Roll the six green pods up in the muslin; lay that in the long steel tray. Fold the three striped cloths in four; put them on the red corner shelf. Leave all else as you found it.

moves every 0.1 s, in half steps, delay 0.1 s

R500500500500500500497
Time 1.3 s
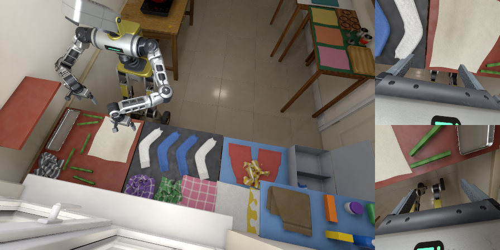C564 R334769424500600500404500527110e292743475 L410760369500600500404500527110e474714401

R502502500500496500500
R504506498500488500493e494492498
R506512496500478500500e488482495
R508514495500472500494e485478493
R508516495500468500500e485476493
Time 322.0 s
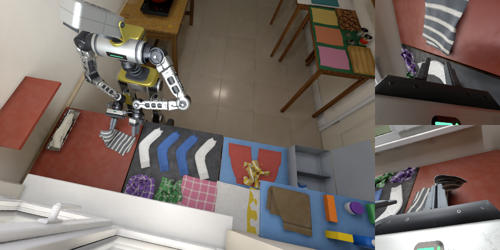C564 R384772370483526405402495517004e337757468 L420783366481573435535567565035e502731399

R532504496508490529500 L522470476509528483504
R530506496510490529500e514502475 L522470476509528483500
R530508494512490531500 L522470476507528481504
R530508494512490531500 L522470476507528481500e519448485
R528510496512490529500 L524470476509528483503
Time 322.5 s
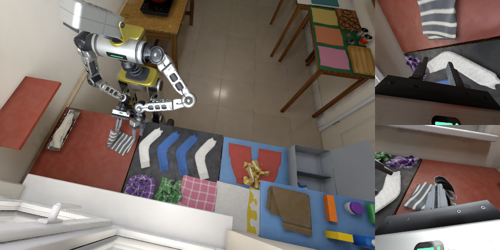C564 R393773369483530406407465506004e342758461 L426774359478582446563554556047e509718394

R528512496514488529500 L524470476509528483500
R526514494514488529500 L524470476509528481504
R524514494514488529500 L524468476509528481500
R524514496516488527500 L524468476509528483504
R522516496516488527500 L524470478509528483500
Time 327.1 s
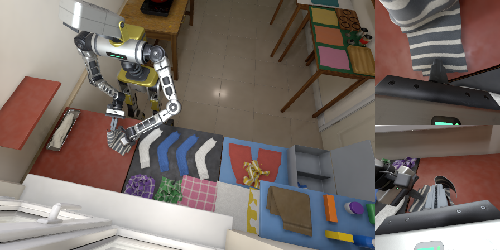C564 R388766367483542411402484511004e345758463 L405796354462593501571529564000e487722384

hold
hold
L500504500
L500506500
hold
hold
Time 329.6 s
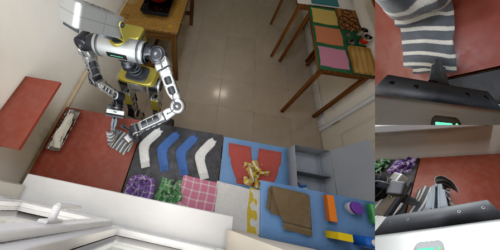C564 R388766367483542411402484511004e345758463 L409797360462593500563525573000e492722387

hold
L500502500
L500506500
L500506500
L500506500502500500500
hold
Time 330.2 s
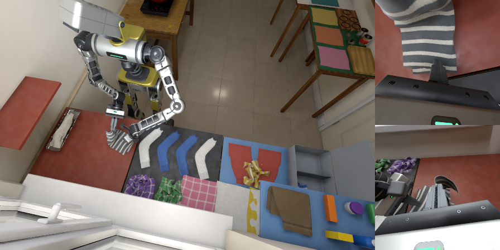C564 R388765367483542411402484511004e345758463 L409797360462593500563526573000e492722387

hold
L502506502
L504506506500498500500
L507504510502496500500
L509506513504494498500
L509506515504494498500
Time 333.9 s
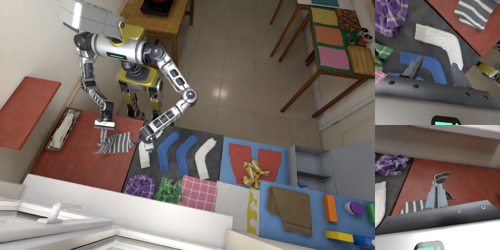C564 R377763346484550415404471501004e339752445 L448761340486599504475492597070e508702387

hold
hold
hold
hold
hold
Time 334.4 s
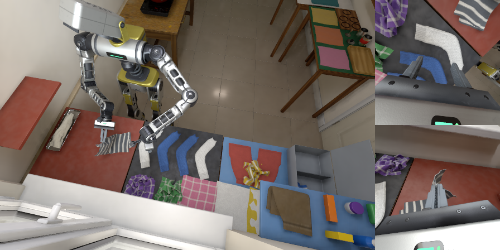C564 R377763346484550415404471501004e338752445 L448761340486599504475492597070e508702387

hold
hold
hold
hold
hold
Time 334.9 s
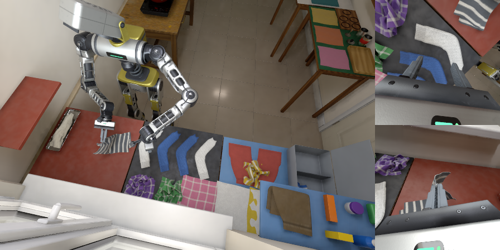C564 R377763346484550415404471501004e338752445 L448762340486599504475492597070e508702387

hold
hold
hold
hold
hold
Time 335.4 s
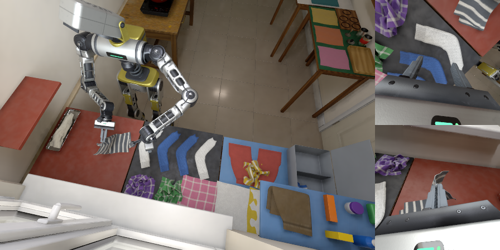C564 R377763346484550415404471501004e338752445 L448762340486599504475492597070e508702387

hold
hold
hold
hold
hold
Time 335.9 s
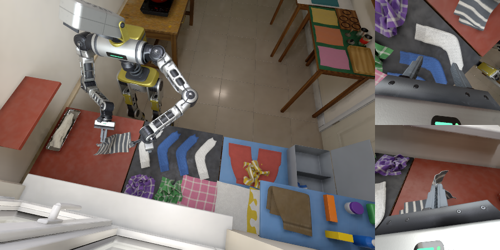C564 R377763346484550415404471501004e338752445 L448762340486599504475492597070e508702387

hold
hold
hold
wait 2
Re506502504
R502500500e527512518
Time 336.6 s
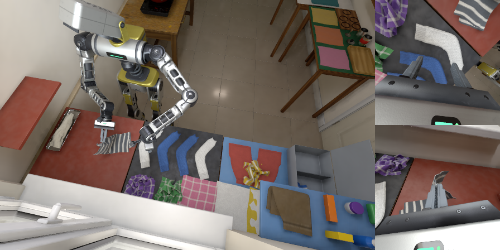C564 R377763346484550415404471501004e338752445 L448761340486599504475492597070e508702387

Re544520529
Re550520530
Re540514523
hold
R498500500
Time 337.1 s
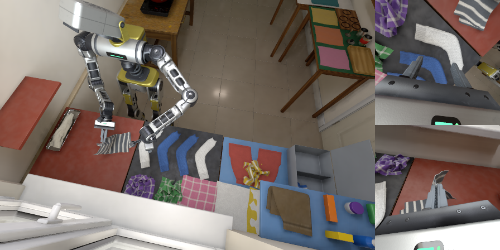C564 R377763346484550415404471501004e348756451 L448762340486599504475492597070e508702387

hold
hold
hold
hold
R504500500500492506500
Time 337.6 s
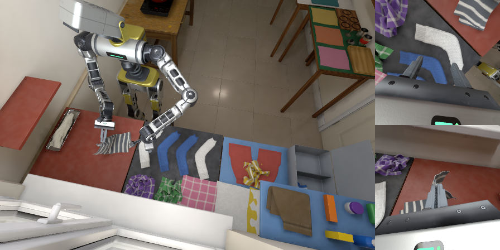C564 R377763346484550415404471501004e349756451 L448762340486599504475492597070e508702387

R506500500499484510500
R508500499497478514500
R510500501497474516500
R512500501497470518500
R512500501497470518500
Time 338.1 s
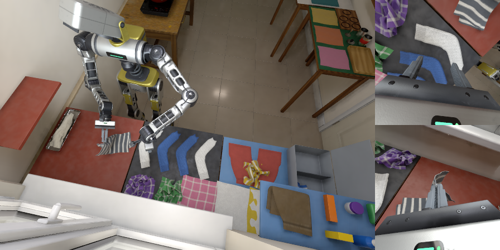C564 R379763346494547412410459484004e343756451 L448762340486599504475492597070e508702387

R510500501497470518500
R510500501497470520500
R512502501497470520500
R512500501499470518500
R512500501499470518500
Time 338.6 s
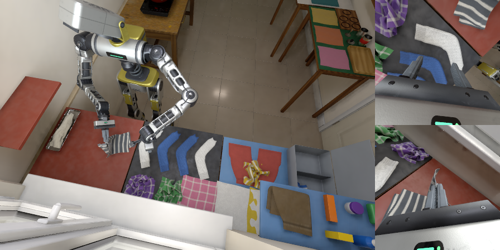C564 R383764346511545412427443462004e331751449 L448762340486599504475492597070e508702387

R512502503497470518500
R512504503497470518500
R510502503497470518500
R510502503497470518500
R512504503497470518500
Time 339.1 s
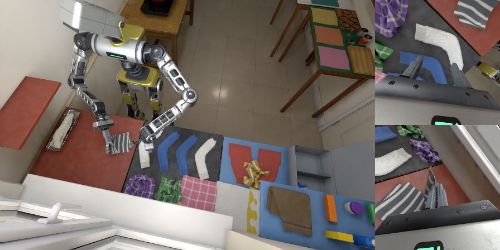C564 R386764347528547416452431446004e321745445 L448762340486599504475492597070e508702387

R512504503497470518500
R512504505497472520500
R517508507496478524500
R525512510492482527500
R531516512488484529500
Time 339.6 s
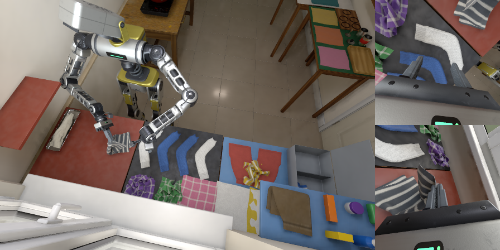C564 R390766349538551422482422440004e314737439 L448762340486599504475492597070e508702387

R529516510488486529500
R523512508492488523500
R514508505495492514500
R508504503497496508500
hold
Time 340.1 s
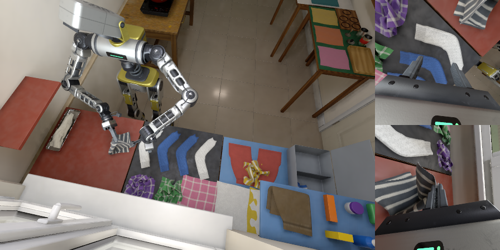C564 R396769351536552422505416446004e318737436 L448762340486599504475492597070e508702387

hold
hold
hold
hold
hold
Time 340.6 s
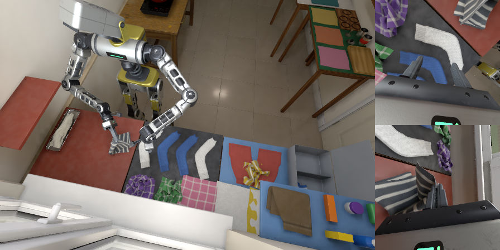C564 R396769351536552422505416447004e318737436 L448762340486599504475492597070e508702387

R502508506500504504500
R505516512503508508500
R509524519503510512500
R512528523503512516500
R512530525503514514500
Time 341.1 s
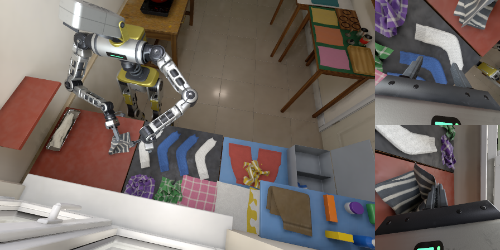C564 R398773354527555421508417445004e321740436 L448762340486599504475492597070e508702387

R510530527505512512500
R506530530505510510500
R504530530506510506500
R504530530506508504500
R504532530506508504500
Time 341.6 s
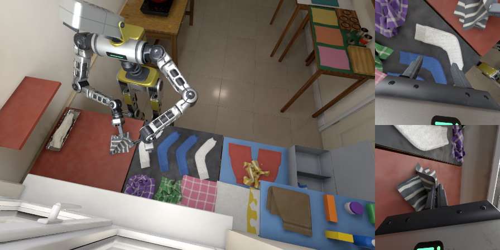C564 R400781362514561422509421440004e329746439 L448761340486599504475492597070e508702387

R502532530506506504500
R500532530506504502500
R498532528506502502500
R498530528506502502500
R498524524506502500500
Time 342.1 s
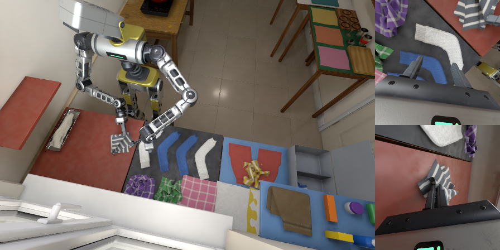C564 R400790370509565425508424435004e331749444 L448761340486599504475492597070e508702387

R499516516e496500502
R498508506502500500500e496498496
R498502500
hold
hold
hold
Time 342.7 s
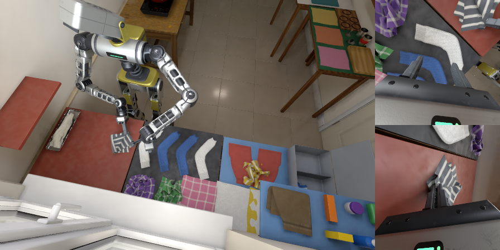C564 R400793373508567426507426433004e331750445 L448761340486599504475492597070e508702387

R498494498500506494500
R496488496499512488500
R494482496499516482500
R492478495498522476500
R489476493496524472500
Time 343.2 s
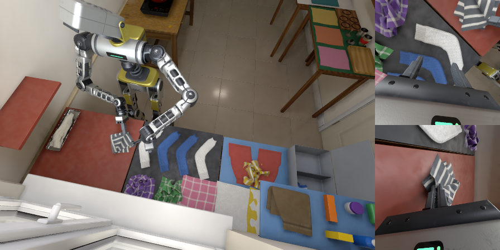C564 R399790372508565425492425434004e331751447 L448761340486599504475492597070e508702387

R489474493496524472500
R489474493498524474500
R492476495498524474500
R491476493496526474500
R489476493496526474500
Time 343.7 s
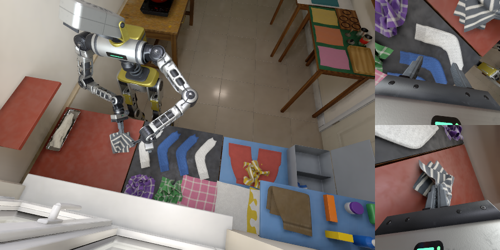C564 R396783370507562421458430442004e331753452 L448762340486599504475492597070e508702387

R488476495496524474500
R488478495496524472500
R487478493498524472500
R485480493498524474500
R485482493498522474500
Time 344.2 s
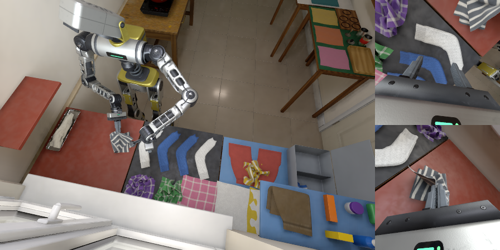C564 R392777368503558419430443457004e334755457 L448762340486599504475492597070e508702387

R483482493498522472500
R484484495500522472500e505502512
R484486495500522472500
R484488495500522472500
R484488495500520470500
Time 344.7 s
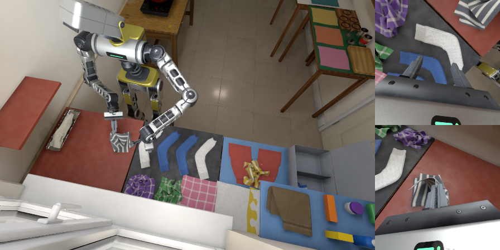C564 R388772367501557418410465475004e337756461 L448761340486599504475492597070e508702387

R481488493500520470500
R479488493500522472500
R482488495500522472500
R482490495500522472500
R479490493500522472500
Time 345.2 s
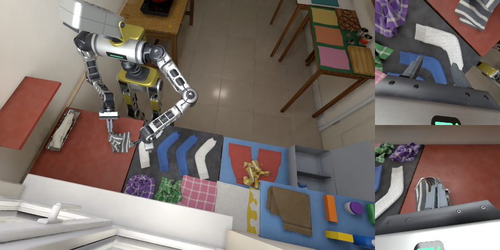C564 R383769365501557418401492494004e340758465 L448762340486599504475492597070e508702387

R479490493500522472500
R480492495500520470500
R482494497500520470500
R482492495500522472500e513504507
R482494495500522472500 L500500502500500500493
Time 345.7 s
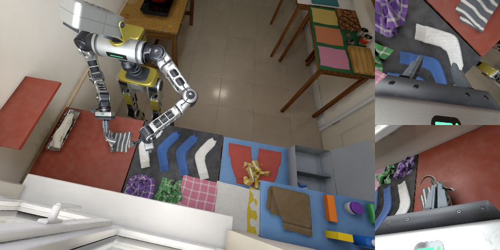C564 R377767364500557418403520514004e344759469 L448762340486599504475492597070e508702387

R480496497502522472500 L491502511500504500500
R480498499502522472500 L480504522498508498487
R480500499504522472500 L468508532494514498500
R480502499506520471500 L461510541494516500494
R482504499506520473500 L459512543496512500500
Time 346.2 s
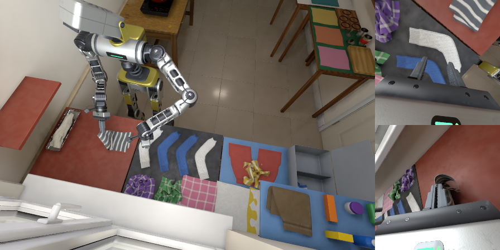C564 R372766363499560420417545534004e349760471 L443763346487599503483495598044e508703387

R482504499506522473500 L457516541496510498500
R480506499508522471500 L457520539498506494500
R482506501508522471500 L457522537500502494500
R482506501506522471500 L456524535500500494500
R482508501506522473500 L458526535500498494500
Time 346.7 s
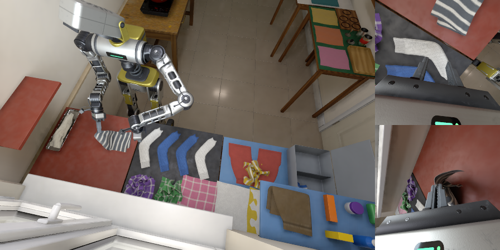C564 R366767363500565424441561553004e356760471 L431768357491600501489498599044e503707385

R482508501506520473500e512500495 L456526533500500494500
R482506501506520471500e496500494 L454528531500500494500
R480506501506522471500e489500493 L454530527500500494500
R482506501506520473500e497500492 L454530525500500494500
R486506501507516479500e506498494 L454530527500500494500
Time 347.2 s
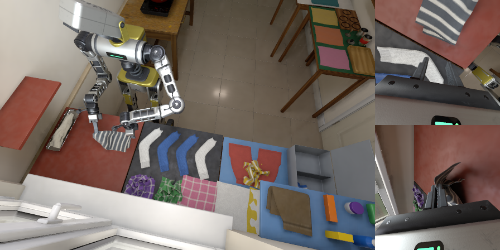C564 R361769364502569428471570566004e357760470 L418776365497600500489499599044e492713381

R490504501505512486500 L456528525500500496500
R496502500501506492500 L465524519500500496500
L475516514
R500500500 L488508507
hold
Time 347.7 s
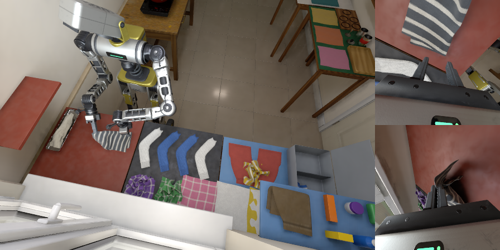C564 R359770364504571429482570569004e359760469 L409782371501600500489500599044e480718380

L500500500
hold
hold
L496510502500504500500
L492520505500508500500
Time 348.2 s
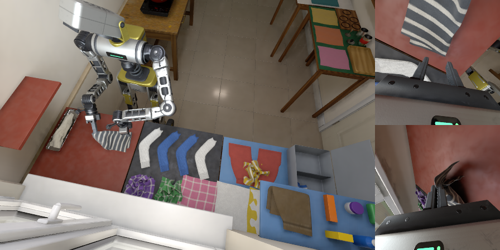C564 R360770364504571429482570569004e358760469 L408782371500600500489500599044e479718380

L490530507500512500500
L488536507500514500500
L486540507500514500500
L486540507500514500500
L490530505500512500500
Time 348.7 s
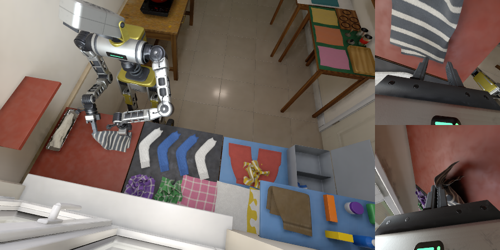C564 R359770364504571429482570569004e358760469 L405792373501600501501499600044e476721381

L492520505500508500500e490502499
L496510502
hold
hold
L500502500
L500508500
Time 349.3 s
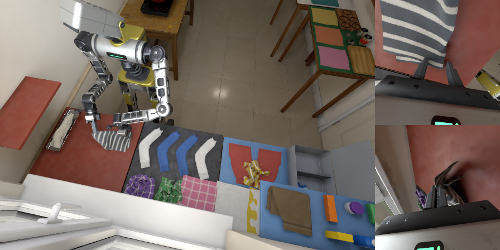C564 R359770364504571429482570569004e358760469 L404796373501600500506500600044e473723381

L500512500
L500506500
hold
hold
L500502500
hold
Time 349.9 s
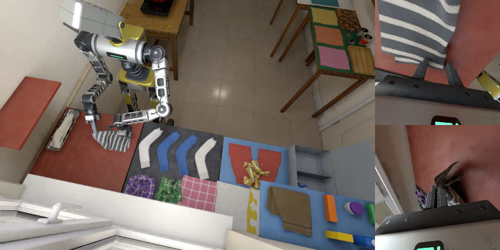C564 R359770364504571429482570569004e358760469 L404797373501600500506500600044e473723381

L500502502500500500491
hold
L500502500
hold
L500504500500500500490
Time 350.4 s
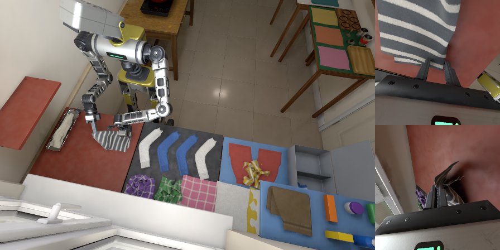C564 R360770364504571429482570569004e358760469 L404798373501600500506500600035e473724382

L500504500500500500490
hold
L500504500
L500504500500500500490
L500504500500500500490
hold
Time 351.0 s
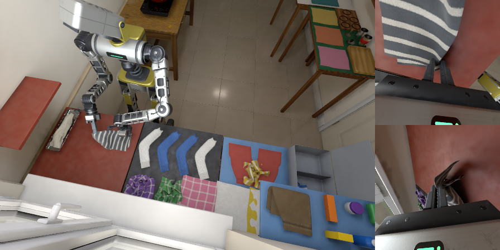C564 R360770364504571429482570569004e358760469 L404798373500600500506500600015e473724382

hold
L500506502500500500492
L500506502500500500492
hold
L502504502
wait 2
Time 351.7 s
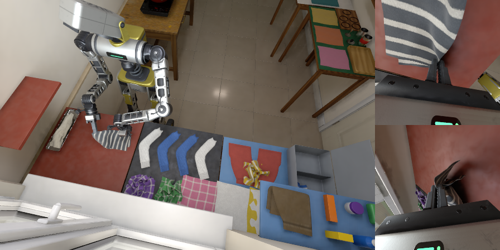C564 R359770364504571429482570569004e358760469 L404798373500600499506501600006e473724382

hold
L502506502
hold
hold
hold
hold
hold
hold
L502504502
hold
hold
L502506502
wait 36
R498500498502502500500 L502498500500500500500
R496498498502504498500 L502490500498500500500
R494496496504506498500 L500480496494502500500
R492496497506508498500e491498485 L500472494492502501500
R490496495506508498500e481498483 L501470492492500501500
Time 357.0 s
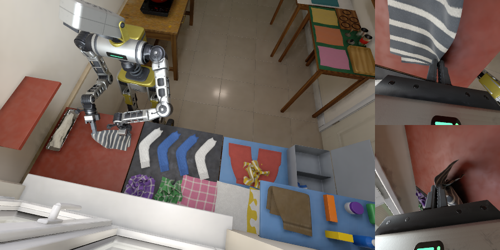C564 R358770363503572431485569571004e359760467 L404795373500600496507504600006e474723381

R488494495506508498500e485498483 L501468488490500501500
R488492495508510497500e494498478 L498462478486502501500
R488492495508512497500 L498456468482502501500
R487492493508510497500 L499456460480502501500
R485492491508510497500 L499456460480502501500
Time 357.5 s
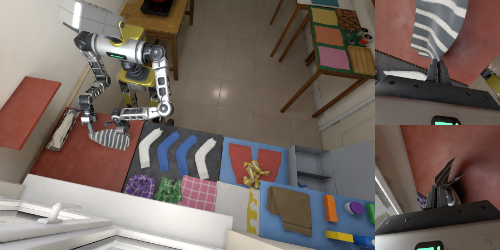C564 R355768362498577436493564577004e357759462 L404784367499599483507517598006e475718379

R485492489508510497500 L499456460478502502500
R485492489510510497500 L499456458478504502500
R483490487510512495500 L497456454478504502500
R483488481508514495500 L494456452476506504500
R480490475508514495500 L494460450474506504500
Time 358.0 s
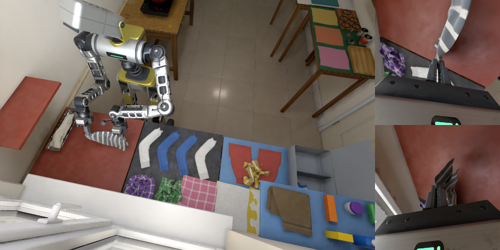C564 R351765359495582443504557582004e357758453 L403772355496593463510537592006e477712377

R480492471508514495500 L496462446474506502500
R481498465502512498500 L494476446478506502500
R485502461494508500500 L490490447482506501500e498490496
R487508459488506501500 L488504449484504503500e492494497
R487514465486504503500 L490512453486504503500
